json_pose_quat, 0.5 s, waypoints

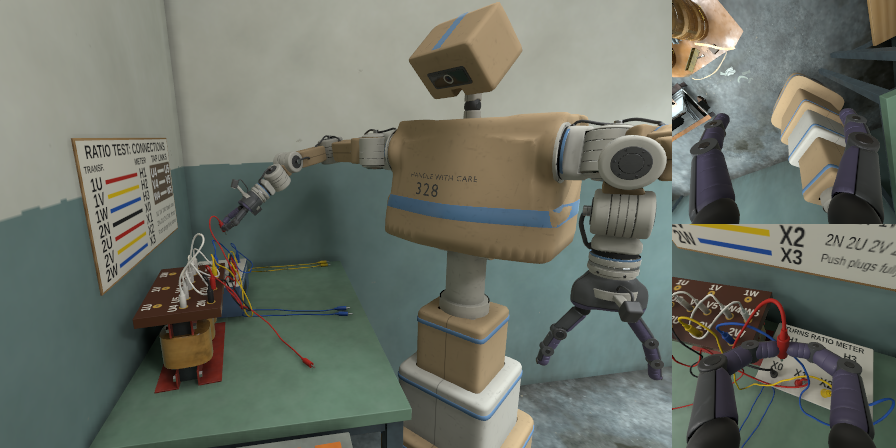R 363 -605 266, 77 -22 -60, -32 -95 -6, 6, tips 0 -12 129, 0 10 130. L 251 330 182, 0 0 -100, 47 -88 0, 126, tips 0 75 146, 0 -74 147. Base. Camera 880 400 531, -69 -69 -23, -70 71 -3
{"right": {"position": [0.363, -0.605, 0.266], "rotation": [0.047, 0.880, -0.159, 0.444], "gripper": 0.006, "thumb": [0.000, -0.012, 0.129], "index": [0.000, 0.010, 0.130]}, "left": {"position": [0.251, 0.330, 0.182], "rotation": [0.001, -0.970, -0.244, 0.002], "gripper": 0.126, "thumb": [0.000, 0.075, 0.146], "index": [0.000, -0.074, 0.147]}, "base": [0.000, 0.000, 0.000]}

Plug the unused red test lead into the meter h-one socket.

{"right": {"position": [0.418, -0.637, 0.244], "rotation": [0.056, 0.877, -0.157, 0.450], "gripper": 0.000, "thumb": [0.000, 0.003, 0.118], "index": [0.000, -0.015, 0.111]}, "left": {"rotation": [0.001, -0.970, -0.242, 0.003]}, "base": [0.000, 0.000, 0.001]}
